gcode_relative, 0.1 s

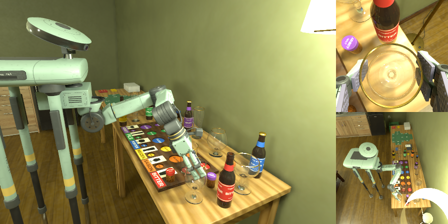R 611 -438 172, 49 -20 -85, -37 -93 0, 71. Base. Camera 310 -991 602, 29 90 -33, 95 -30 2

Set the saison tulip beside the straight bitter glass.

G91 G1 X-2.9 Y3.1 Z4.1 A0.0 B0.0 C-0.2 S59.0
